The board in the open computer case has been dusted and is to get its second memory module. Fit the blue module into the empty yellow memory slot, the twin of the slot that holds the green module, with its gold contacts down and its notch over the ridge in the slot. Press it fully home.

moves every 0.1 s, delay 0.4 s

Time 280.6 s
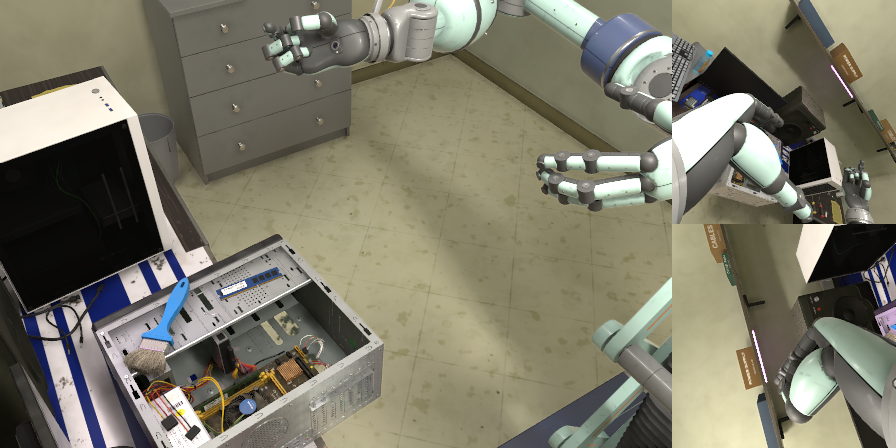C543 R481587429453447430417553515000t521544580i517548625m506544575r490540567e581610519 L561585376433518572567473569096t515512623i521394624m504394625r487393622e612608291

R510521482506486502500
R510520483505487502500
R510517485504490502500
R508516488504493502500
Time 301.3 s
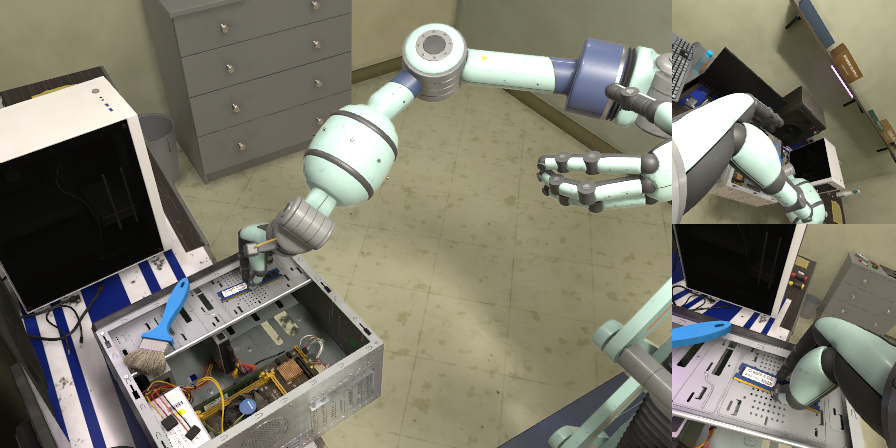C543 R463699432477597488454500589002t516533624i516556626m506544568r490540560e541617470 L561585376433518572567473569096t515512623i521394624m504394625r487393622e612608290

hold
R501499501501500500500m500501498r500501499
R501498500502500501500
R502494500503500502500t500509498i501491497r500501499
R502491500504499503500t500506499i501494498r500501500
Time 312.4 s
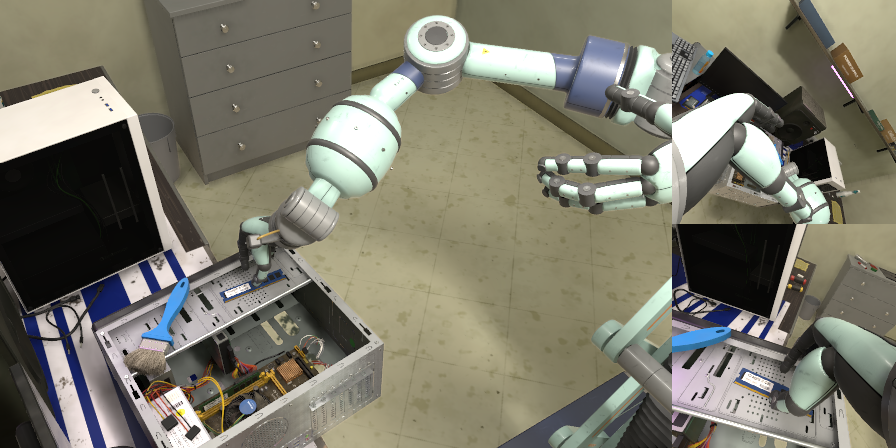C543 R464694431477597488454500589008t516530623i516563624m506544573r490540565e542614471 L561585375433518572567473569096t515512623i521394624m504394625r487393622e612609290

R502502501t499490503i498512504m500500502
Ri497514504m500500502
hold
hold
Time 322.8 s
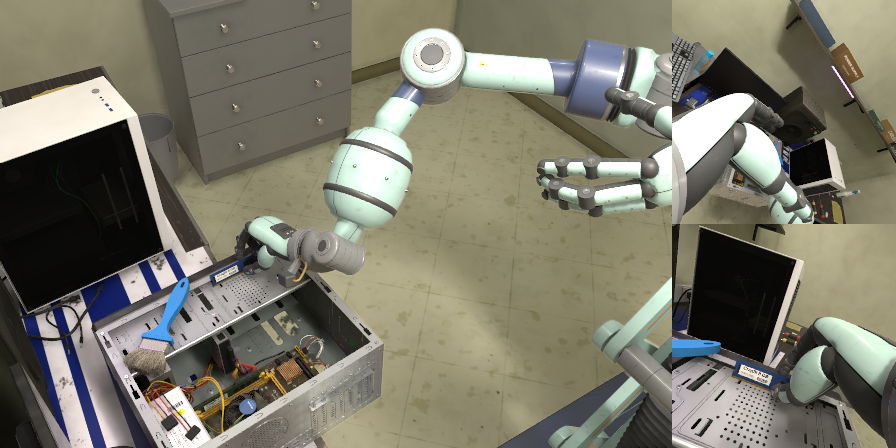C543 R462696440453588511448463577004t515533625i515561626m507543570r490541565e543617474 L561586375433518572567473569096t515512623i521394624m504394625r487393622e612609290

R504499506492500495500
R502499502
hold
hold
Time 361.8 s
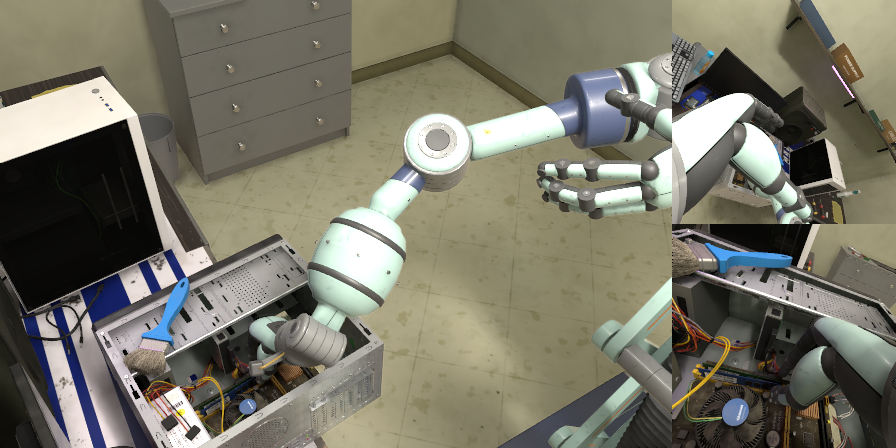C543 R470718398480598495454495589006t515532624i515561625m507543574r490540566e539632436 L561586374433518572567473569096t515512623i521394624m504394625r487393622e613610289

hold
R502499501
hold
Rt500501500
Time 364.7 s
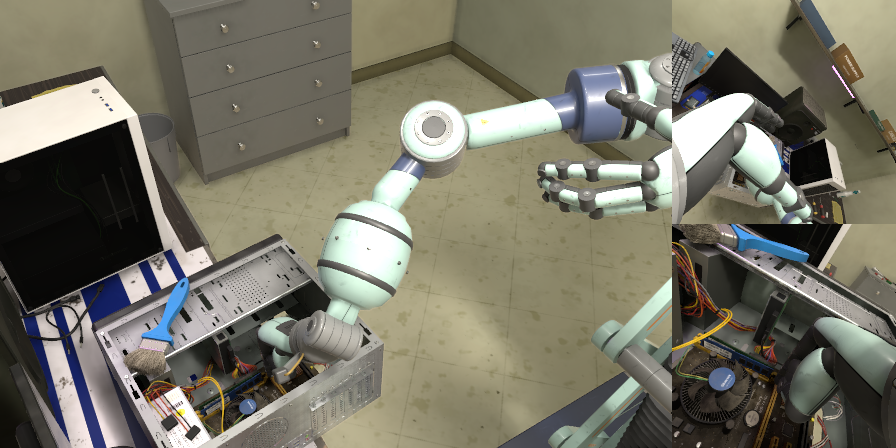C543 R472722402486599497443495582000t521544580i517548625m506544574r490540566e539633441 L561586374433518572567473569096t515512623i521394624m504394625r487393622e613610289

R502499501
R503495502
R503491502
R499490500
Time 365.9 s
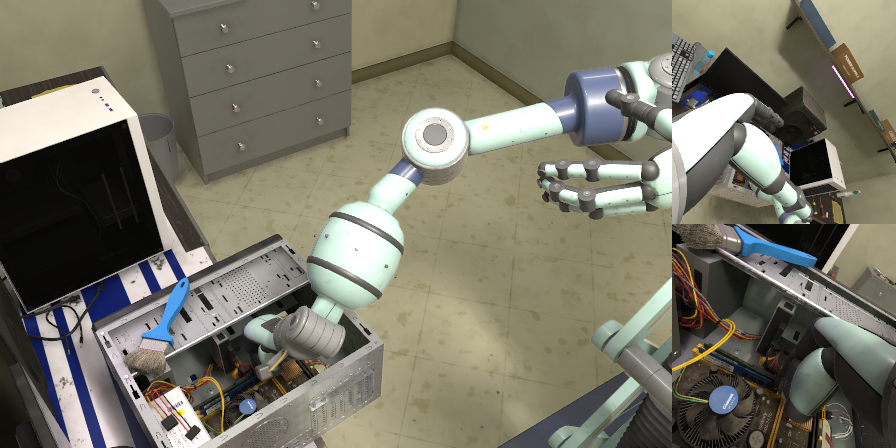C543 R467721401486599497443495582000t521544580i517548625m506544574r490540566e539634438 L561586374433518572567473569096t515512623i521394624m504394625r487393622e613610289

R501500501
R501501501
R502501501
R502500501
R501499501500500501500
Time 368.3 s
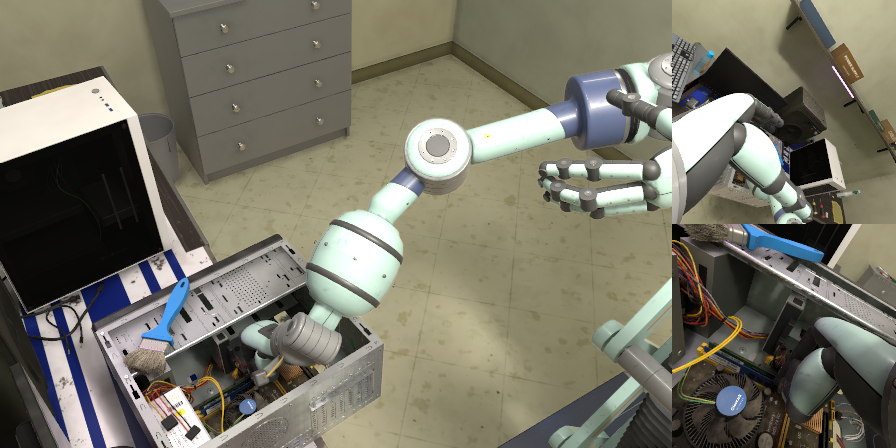C543 R466724401485599496443495582000t521544580i517547624m506544574r490540566e540636436 L561586374433517572567473569096t515512623i521394624m504394625r487393622e613610289

hold
Ri499504501
R504505500i499505502
R504502501
R504498501
R506495503
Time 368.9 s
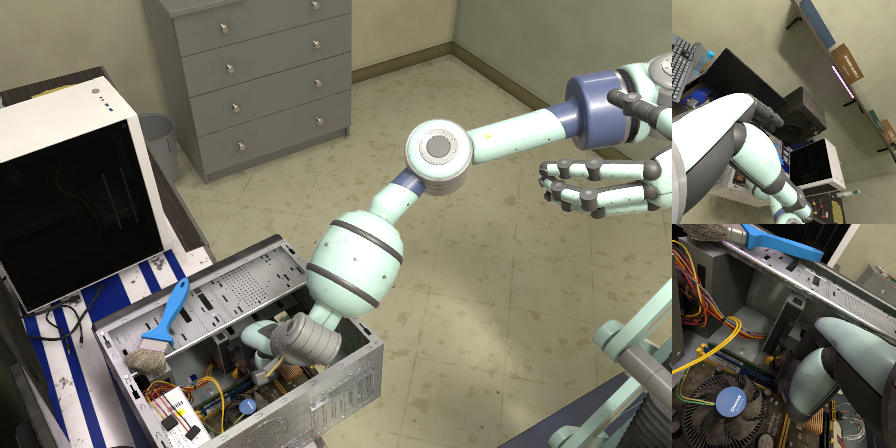C543 R466724401485599496443495582000t521544580i518546624m506544574r490540566e540636436 L561586374433517572567473569096t515512623i521394624m504394625r487393622e613610289

R509493506i499503501
R512495508i499503501
R514499509i500498500
R513505508i501497499
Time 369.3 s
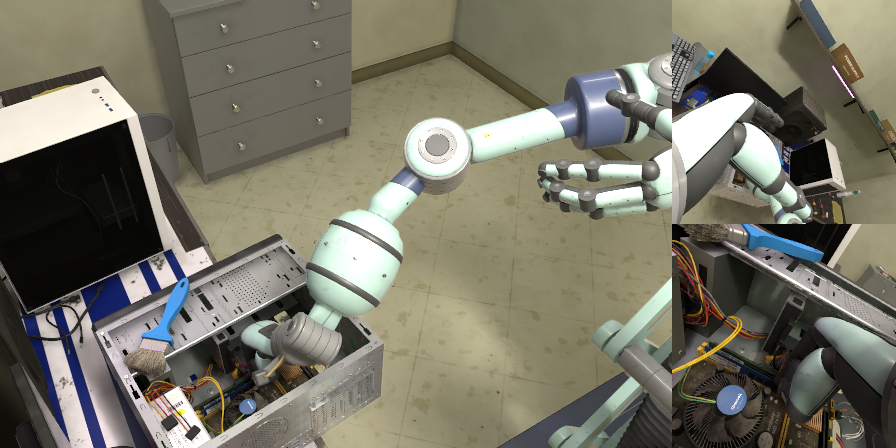C543 R467724401486599496443495582000t521544580i517550625m506544574r490540566e539635437 L560586374433518572567473569096t515512623i521394624m504394625r487393622e613610289

R509509505
R506510503i500499500
R503507501
R501503500
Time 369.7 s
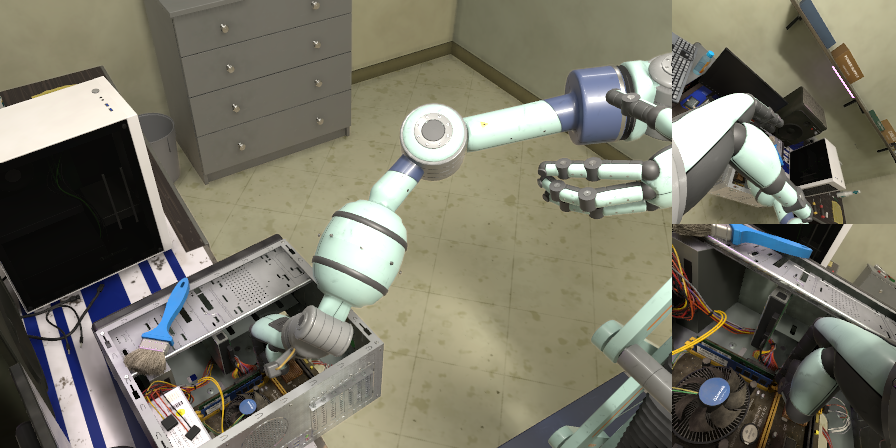C543 R471724404485599496443495582000t521544580i517549625m506544574r490540566e539633442 L561586374433518572567473569096t515512623i521394624m504394625r487393622e613610289

R500502499
R498502498
R497501497
R498501497
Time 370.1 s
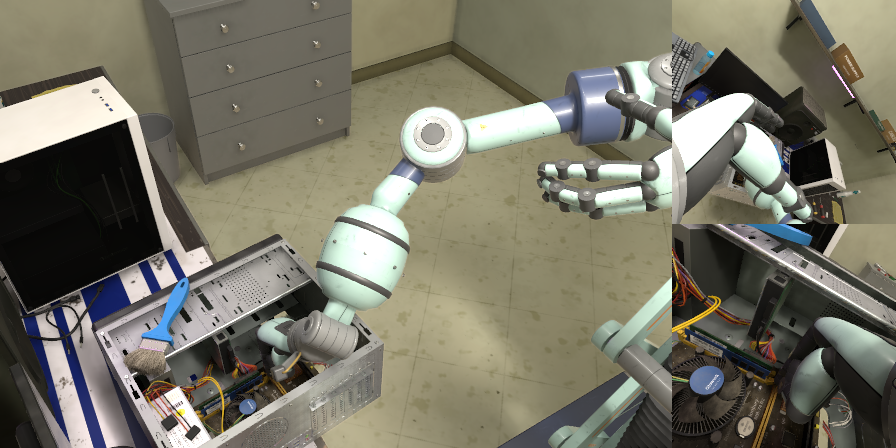C543 R472727405485599496443495582000t521544580i517548624m506544574r490540566e539635442 L561586374433517572567473569096t515512623i521394624m504394625r487393622e613610289

R500500498
R502498500i500502501
R504496502
R506497504
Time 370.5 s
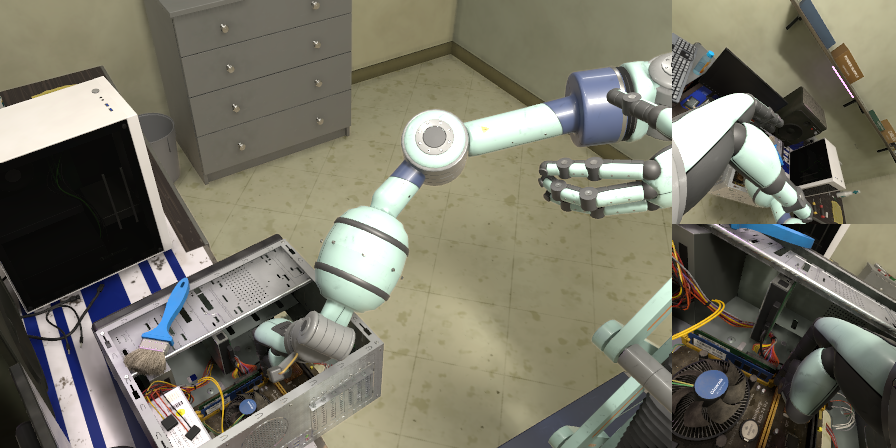C543 R470726404485599496443495582000t521544580i517547624m506544574r490540566e539636440 L561586374433518572567473569096t515512623i521394624m504394625r487393622e613610289

R508498505
R507502504i499500500
R503503503
R501503500
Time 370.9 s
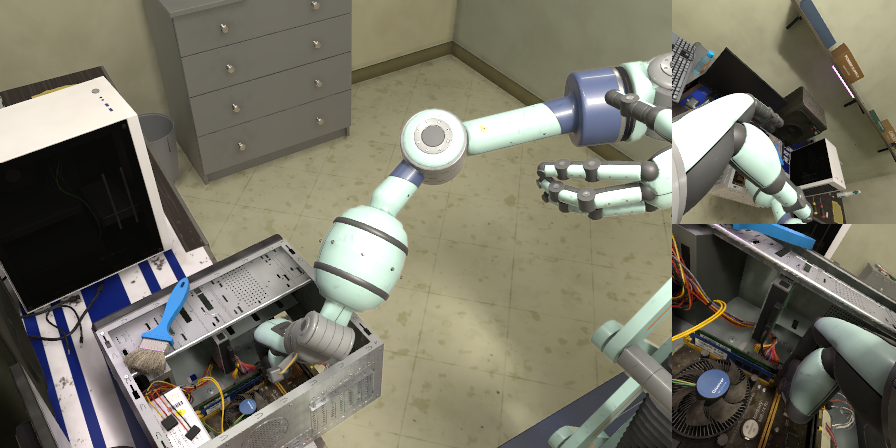C543 R471726404486599496443495582000t521544580i518548625m506544574r490540566e539635441 L560586374433518572567473569096t515512623i521394624m504394625r487393622e613610289

R499501499
R499499498
R498498498
R498499498i500501500
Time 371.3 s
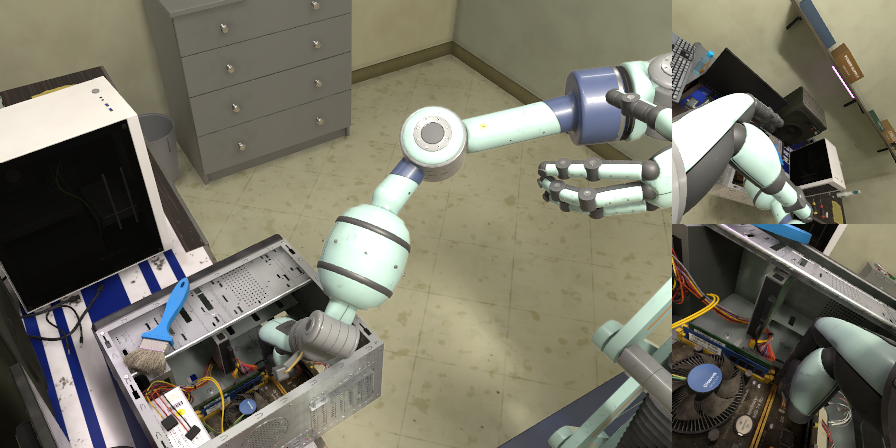C543 R472727405486599496443495582000t521544580i517548624m506544574r490540566e539635442 L561586374433518572567473569096t515512623i521394624m504394625r487393622e613610289

R498498498
R501496500
R503493501
R504491502i500503501
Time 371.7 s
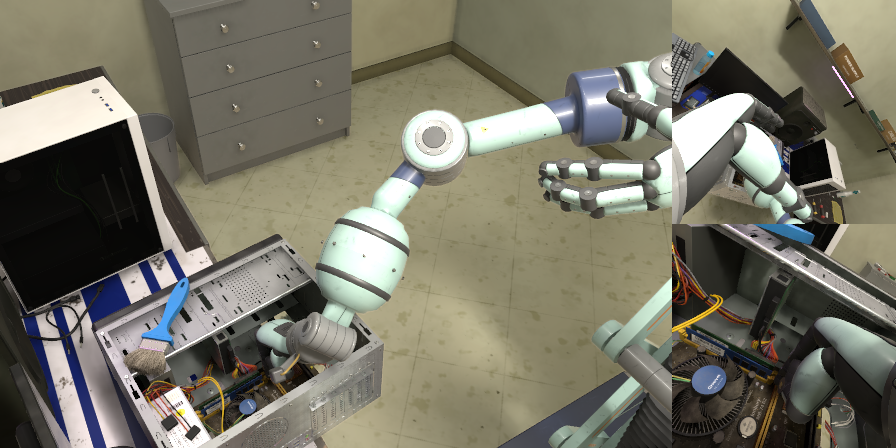C543 R471727404486599496443495582000t521544580i517547624m506544574r490540566e539636441 L561586375433518572567473569096t515512623i521394624m504394625r487393622e613610289

R505491503i500503501
Ri500502501
hold
hold
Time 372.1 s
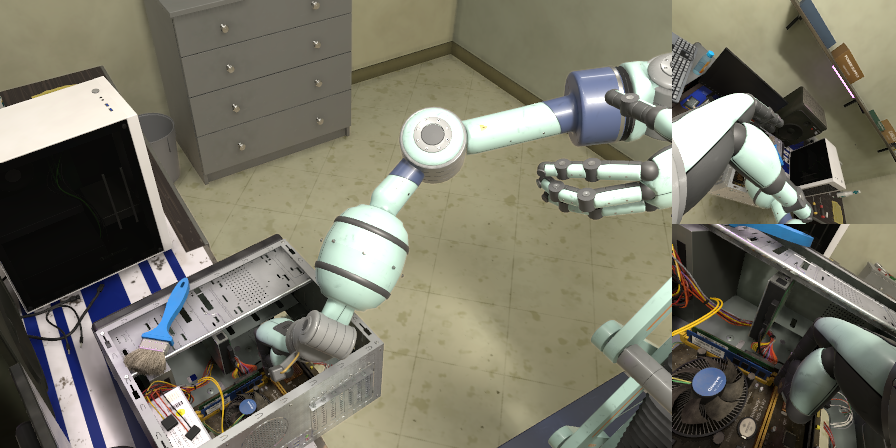C543 R472725404486599496443495582000t521544580i518546624m506544574r490540566e539634442 L560586374433518572567473569096t515512623i521394624m504394625r487393622e613610289

hold
hold
hold
hold
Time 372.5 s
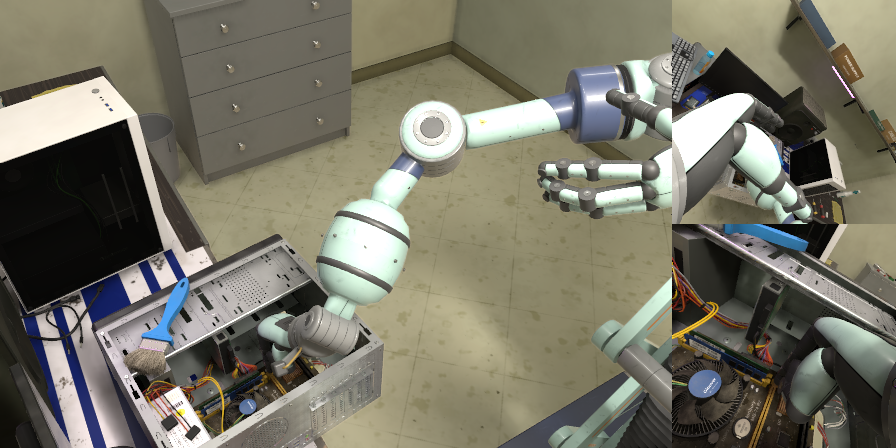C543 R472724405486599496443495582000t521544580i518548625m506544574r490540566e539634443 L561586374433518572567473569096t515512623i521394624m504394625r487393622e613610289

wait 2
R504494500
R505488498
R505479496e499493489
R506471495
R506462495
R506457498
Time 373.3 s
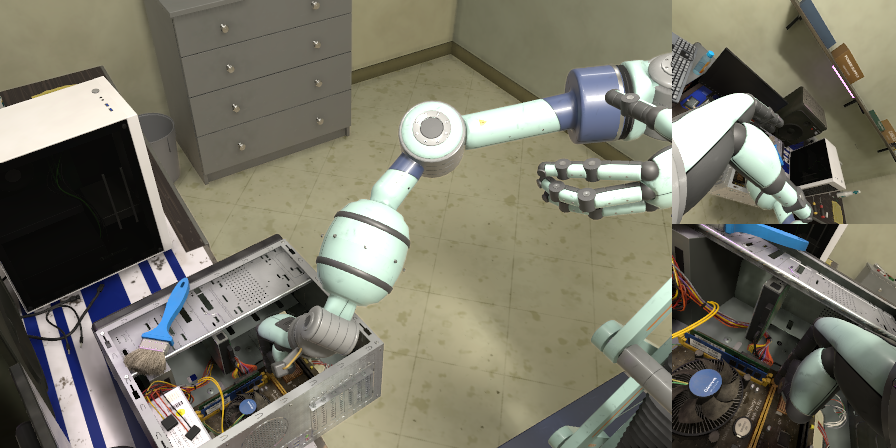C543 R473723404486599496443495582000t521544580i518548625m506544574r490540566e539632444 L561586374433518572567473569096t515512623i521394624m504394625r487393622e613610289

R505454501500500501500
R505454505499500502500
R507456511496500503500
R508459515493500505500
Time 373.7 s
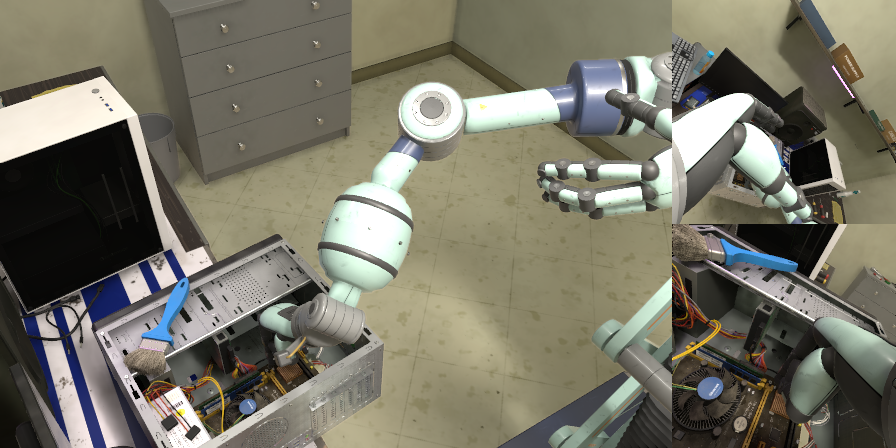C543 R474710402485599496443495582000t521544580i518548625m506544574r490540566e538623447 L561586374433518572567473569096t515512623i521394624m504394625r487393622e613610289

R509464518492500507500
R509470518492500507500
R508480514493500505500
R506488509495500503500
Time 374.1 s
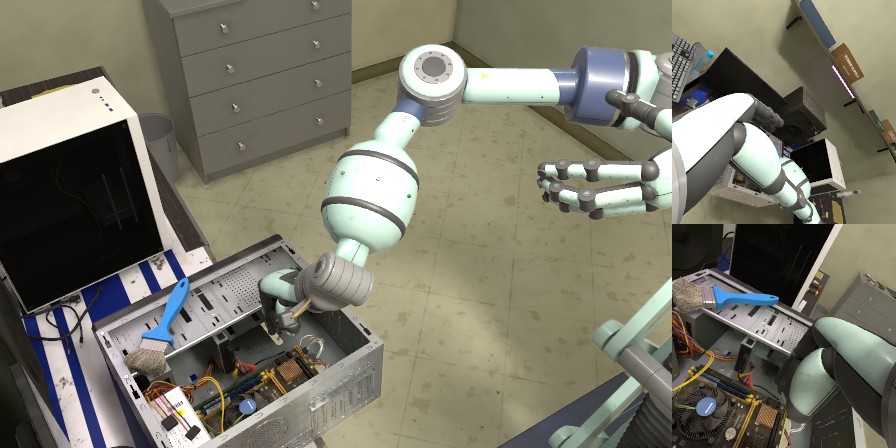C543 R476692404482598492443496582000t521544580i518548625m506544574r490540566e539613459 L561586374433517572567473569096t515512623i521394624m504394625r487393622e613610289

R503494505
hold
hold
hold
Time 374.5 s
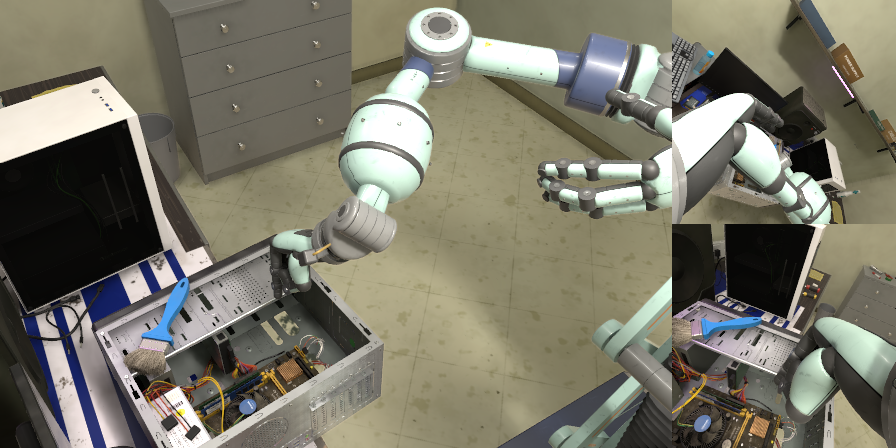C543 R479680410473594481443500582000t521544580i518548625m506544574r490540566e542610471 L561586374433518572567473569096t515512623i521394624m504394625r487393622e613610289

hold
Rt500500508i499508502m500499504r500499501
Rt498492529i499527504m499501520r500498514
Rt496468542i501546502m498522542r499508537
Rt495449533i503544498m498555544r498545552
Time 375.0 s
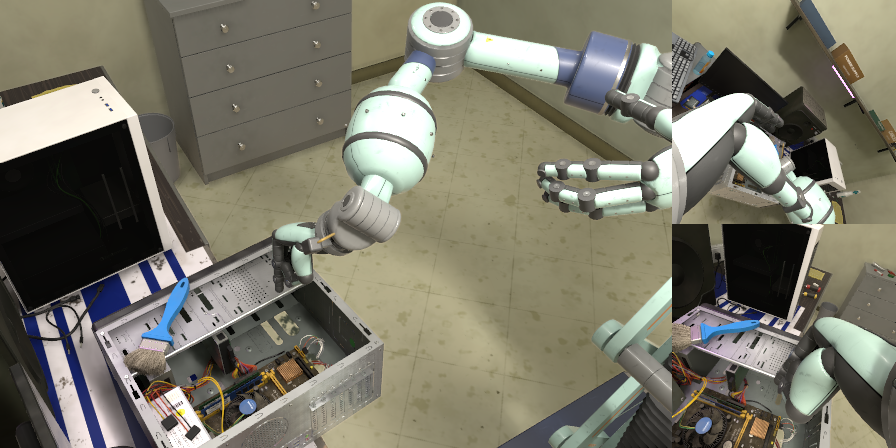C543 R479680410472594480443500582000t521544580i518548625m506544574r490540566e542610472 L561586374433518572567473569096t515512623i521394624m504394625r487393622e613610289

Rt496455514i504531495m499553528r498561540
Rt498473500m500538508r499550516
Rt499489498m500517500r500528500
Rr500513498
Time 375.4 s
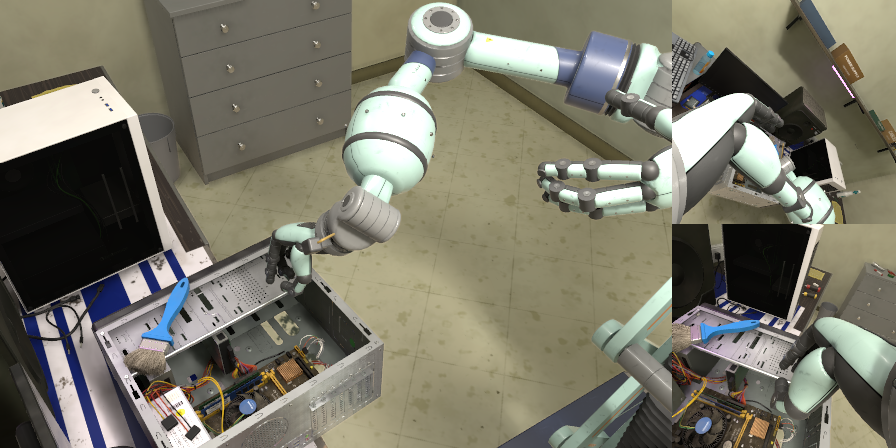C543 R479680410472594481443500582048t517516623i518592628m504566618r489550607e542610472 L561586374433518572567473569096t515512623i521394624m504394625r487393622e613610289

hold
hold
hold
hold
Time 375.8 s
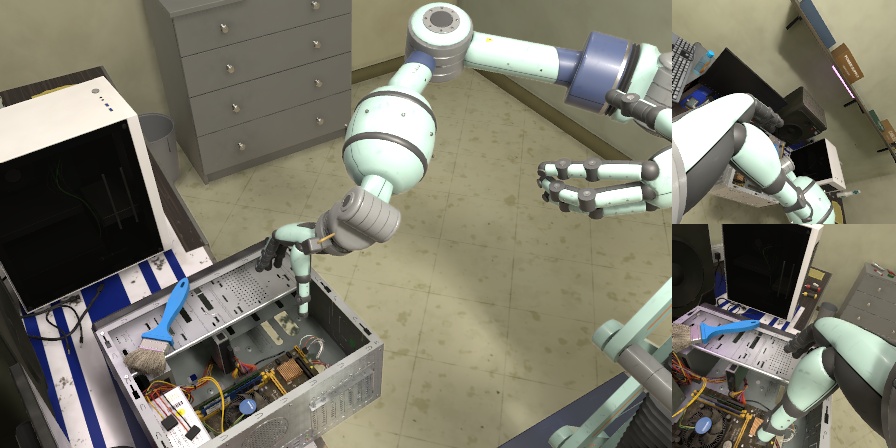C543 R479680410472594481443500582096t515488623i520603625m504605626r488606622e542610472 L561586374433518572567473569096t515512623i521394624m504394625r487393622e613610289

hold
hold
hold
hold
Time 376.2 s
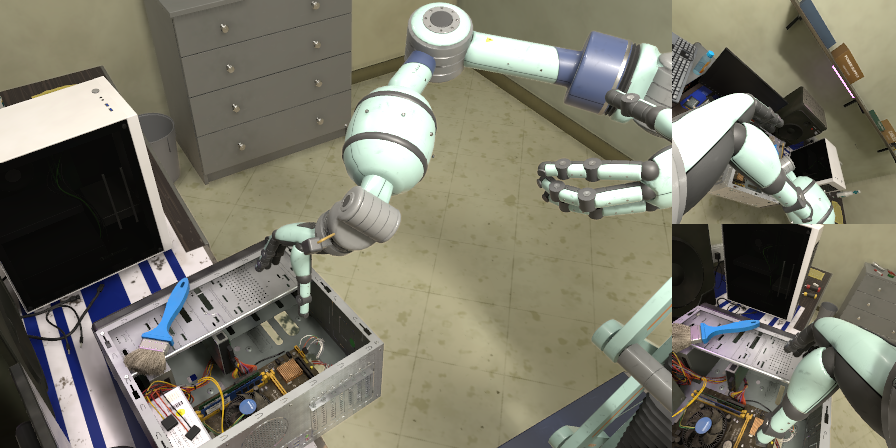C543 R479680410472594481443500582096t515488623i520603625m504606626r488607622e542610472 L561586374433518572567473569096t515512623i521394624m504394625r487393622e613610289

hold
hold
hold
hold
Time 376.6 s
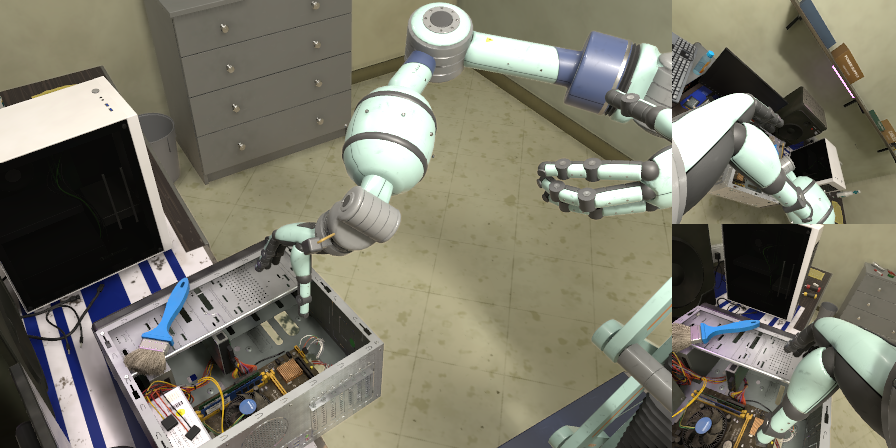C543 R479680410472594481443500582096t515488623i520603625m504606626r488607622e542610472 L561586374433518572567473569096t515512623i521394624m504394625r487393622e613610289

done
